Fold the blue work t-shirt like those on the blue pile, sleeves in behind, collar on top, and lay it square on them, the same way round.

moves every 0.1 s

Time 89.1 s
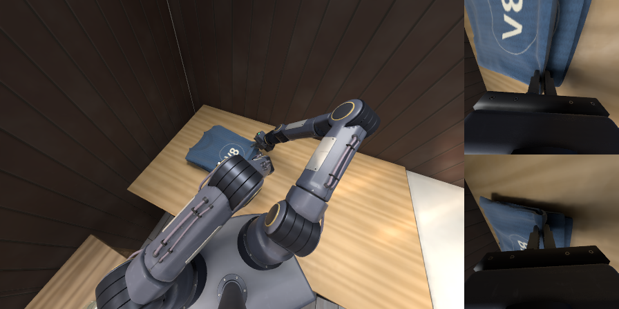C555 R527683392450582529571558460009e579574331 L501683347455584529573554458009e498575286 E480555

R505502495 L506502495
R504501496 L504501497
R503500498 L502501497
L501500498
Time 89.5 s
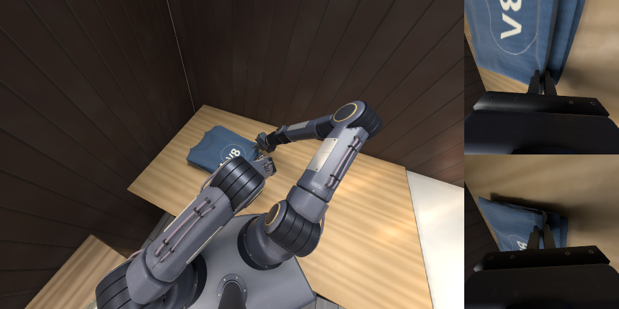C555 R529684391450582529571558460009e581575330 L503684346454585528573553458009e498577286 E480555

hold
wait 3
R502499497500500499522 L501500498499500500522
R503500496 L503500496499499500500
R503500497 L503500497
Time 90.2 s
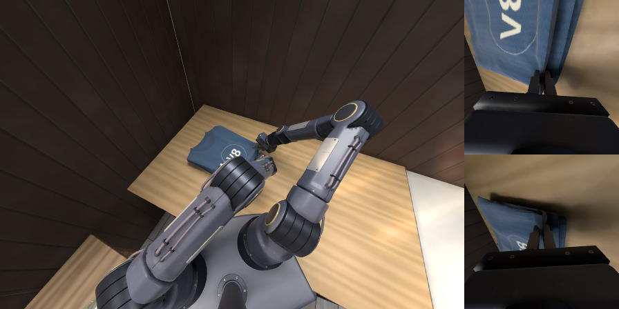C555 R530684391450582529571557459014e581575330 L504684346454585527574553458015e499577286 E480555

hold
R500499499500500500500
L499499499
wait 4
L499500500
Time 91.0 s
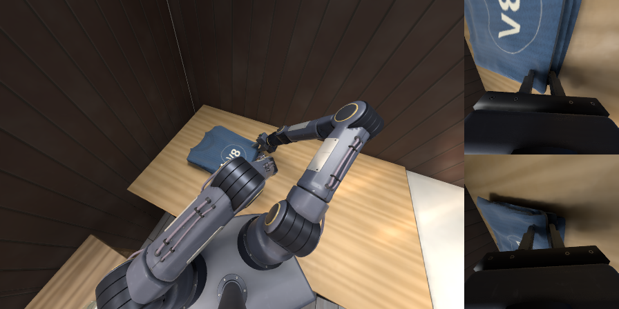C555 R530684391450582529571557459031e581575330 L504684346454585527574553458031e499577286 E480555

hold
L499499499
hold
hold
R502498497500500499500 L502499497499500499500
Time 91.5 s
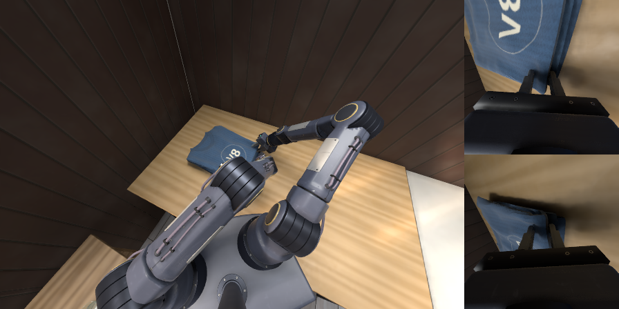C555 R530684391450582529571557459031e581575330 L504684346454585527574553458031e499578286 E480555

R506498495499500499500 L506498495
R509496494499500498500 L509496494499500498500
R511495493499500497500 L511495492499500497500
R511493492499500497500 L511493492498500497500
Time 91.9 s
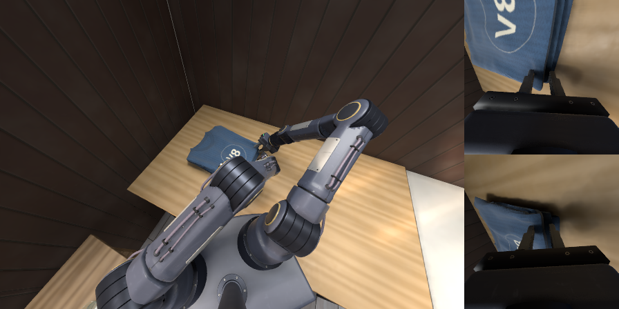C555 R534683388453584527573555459031e581572328 L508683344457587525575550457031e498576285 E480555

R512491491498500497500 L512491492498500497500
R513488491498500497500 L513488492498500496500
R512485492498500497500 L512486491498500496500
R511481492498500496500 L511482492498500496500
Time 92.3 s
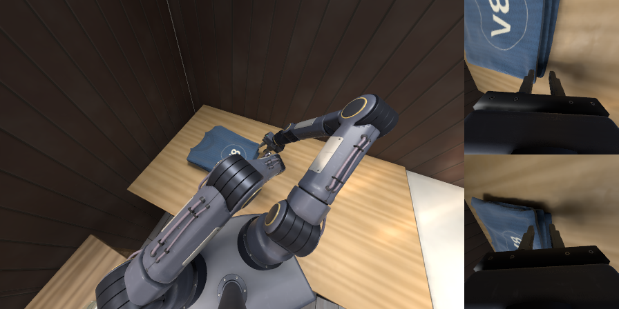C555 R539678385456586525575550457031e579565324 L514678340461590522578544456031e497573284 E480555

R509479493498500496500 L510479493498500496500
R508478494498500496500 L508478494498500496500
R507477495498500497500 L506477495498500496500
R505476496498500497500 L504476496498500497500
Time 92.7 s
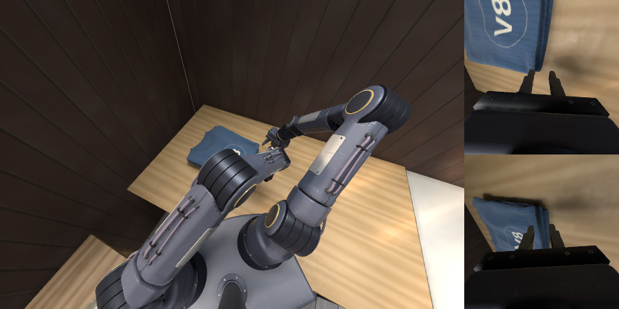C555 R543669383461589522578545456031e575557319 L518668338467592519580538454031e493566283 E480555

R503477497498500497500 L503478497498500497500
R501481498499500498500 L502481498
R501485498 L501484498499500498500
R500491498500500499500 L500491498
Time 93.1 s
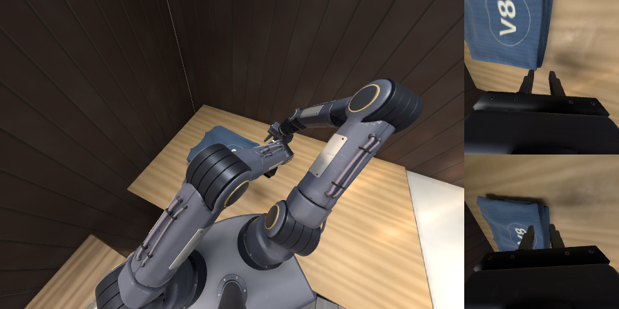C555 R544660382464591521579542455031e572551315 L519660337470594517581534453031e489561282 E480555

R500496499
hold
hold
R500495498500499500540 L496495497501500499540
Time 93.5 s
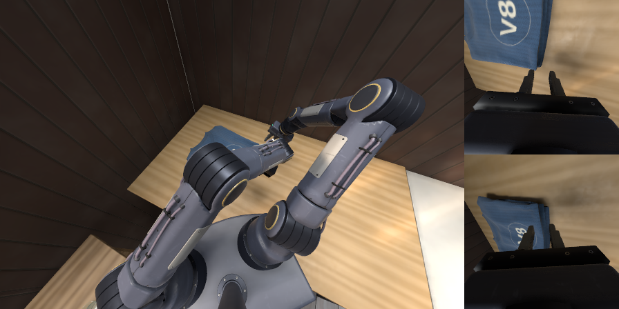C555 R545660382465591521579541455031e571551315 L519660337470594517582534453031e489561282 E480555

R501491497500499499540 L491489495501500498540
R501487495500500499540 L487485494500500498540
R501486495500500499540 L485484494500500497540
R503485495500500498540 L482482493501499497540
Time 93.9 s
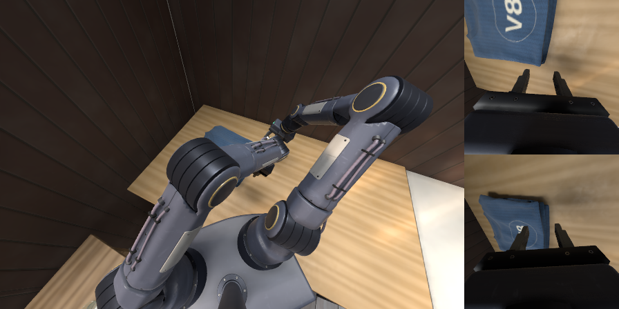C555 R545655381466592520580540455061e570548312 L514654336474595518583531453056e483554280 E480555

R503483494500500498540 L479480492501499496540
R503481492500499498535 L476479492501500496540
R504479492 L473478492500500496500
R504478492500500498500 L471477492500499495500
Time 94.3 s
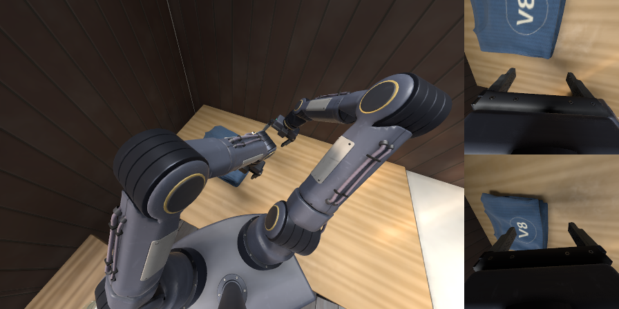C555 R547647378468593520581538456110e569544305 L504645333480596519585527454110e471544275 E480555

R504478491500500498500 L468477492501499495500
R505477490500499498500 L464477492501500495500
R506476490500499497500 L462479492501500494500
R505477490500499497500 L460481493501499494500
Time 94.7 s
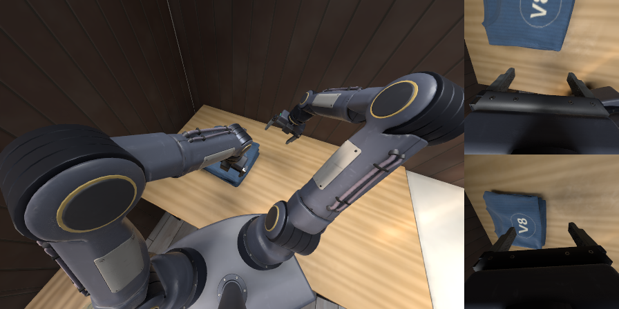C555 R550637375471594520583535456110e567539298 L489636330488597520587520455110e454535268 E480555

R505477489500499498500 L457481493501499495500
R506477488500499498500 L457483494501500495500
R506477488500500497500 L456485495501500495500
R505478488500500497500 L454487495501499495500
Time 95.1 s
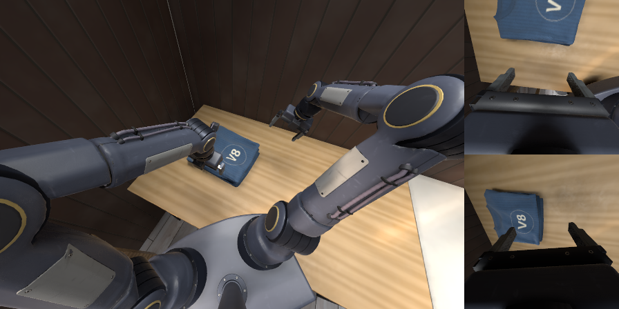C555 R552627370475595520585531457110e565536289 L470628328496598521589513456110e436531258 E480555

R505480488500499498500 L456488496500499495500
R505482489500499498500 L457490497500500495500
R505483489 L458492498501500495500
R505484489500500498500 L460494497501499496500
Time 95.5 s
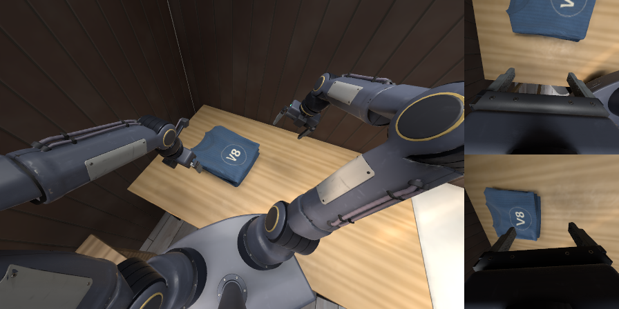C555 R555620366477595519586529458110e563534282 L451624327504597522590506456110e423531249 E480555

R505485490500500498500 L463495498501499497500
R503487491 L467496499501500497500
R503489492500499499500 L470497499501500497500
R503491493 L475497499500500497500
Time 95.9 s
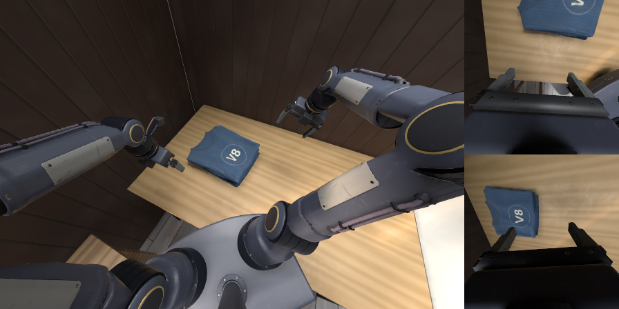C555 R557614362479596519587527458110e562533277 L436622327509597523590502457110e418532244 E480555

R502493494500500499500 L480498499500500498500
R501496496 L489499499
hold
hold
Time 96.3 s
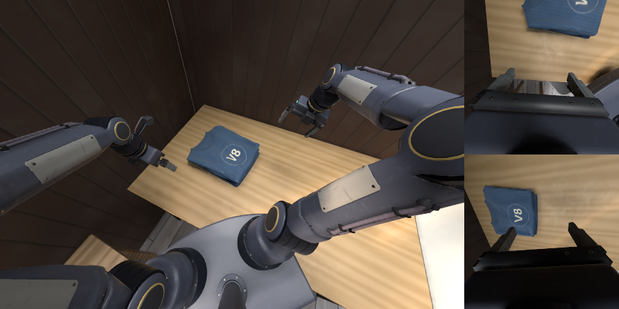C555 R557612361480596519587526458110e561532275 L431622328511597523590500457110e416532243 E480555

hold
L499500498
hold
R501499498
L500499499
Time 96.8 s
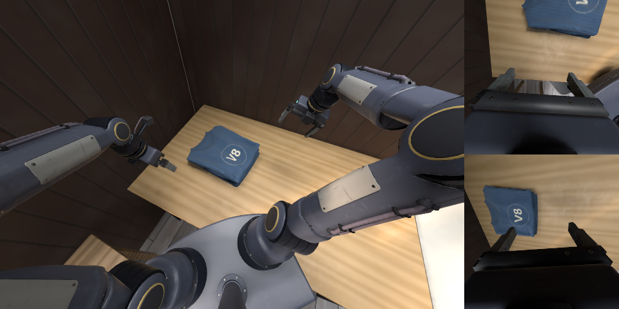C555 R557612361480596519587526458110e561532275 L430622327511597523590500457110e416532243 E480555

hold
hold
hold
hold
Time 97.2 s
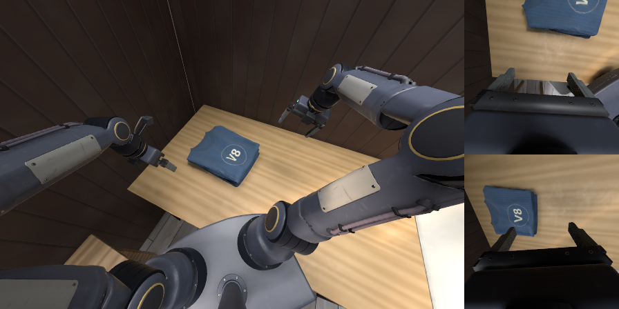C555 R558612361480596519587526458110e561532275 L430622327511597523590500457110e416532243 E480555

hold
hold
hold
hold
